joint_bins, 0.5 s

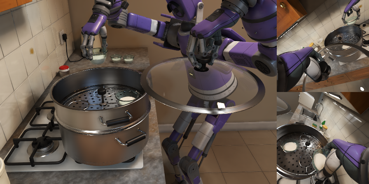R joints 134 8 -71 67 -100 85 -149, 577 74 336, 0 0 -100, 87 50 0, 73, tips 15 6 124, 24 95 125, 6 92 125, -10 43 55. L joints 147 75 -67 78 94 -107 -7, 421 461 389, 0 0 -100, -97 26 0, 25, tips 15 -25 124, 24 -67 125, 6 -62 126, -10 -43 56. Torso joints 434. Base. Camera 868 916 621, -42 -78 -46, -87 49 -3

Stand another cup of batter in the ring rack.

128 128 128 128 128 128 128 154 128 128 128 128 128 128 128 128 128 128 128 128 128 128 128 128 128 128 128 26 128 128 128 128 128 128 128 128 128 128 128 128 128 145 172 117
